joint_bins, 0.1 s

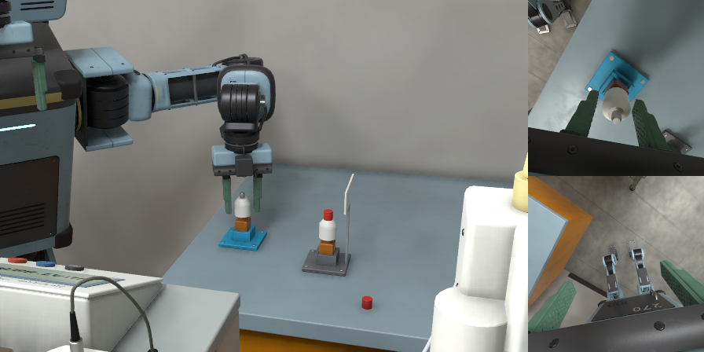R joints 145 11 -70 97 -57 109 -83, 339 -1 336, 0 0 -100, 0 -100 0, 110. L joints 104 94 -73 132 94 -93 -167, 327 422 77, -1 0 -100, 41 91 0, 45. Torso joints 409. Base. Camera 1337 -179 561, -79 51 -34, 54 84 -1

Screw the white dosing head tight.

128 128 128 128 128 128 128 255 128 128 128 128 128 128 128 105 128 128 128 128
